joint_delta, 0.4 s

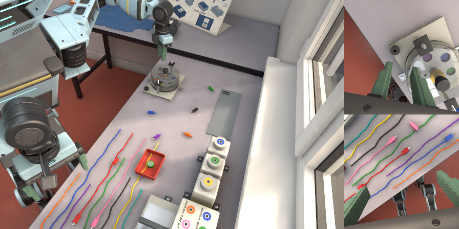R joints 144 10 -88 87 -72 96 -102, 498 9 199, 0 0 -100, 0 -100 0, 110. L joints 107 140 -78 115 104 -84 50, 136 641 110, 1 0 -100, 96 -27 1, 30. Torso joints 254. Base. Camera 858 3 732, -48 49 -73, 67 74 6

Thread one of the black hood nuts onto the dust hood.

R501500501500500501500500 L487504415496473585864500 B500500500
